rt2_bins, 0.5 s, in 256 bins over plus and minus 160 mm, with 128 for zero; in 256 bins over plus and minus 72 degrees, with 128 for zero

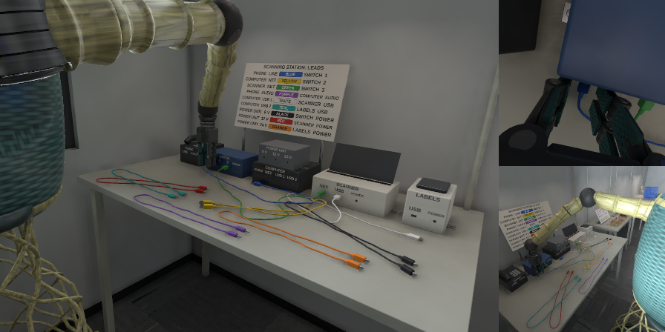R 817 189 827, 0 1 -100, 6 -100 -1, 36. Base. Camera -68 -806 1188, 73 62 -27, 66 -75 4

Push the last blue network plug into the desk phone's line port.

0 118 124 153 128 128 132 174 128 128 128
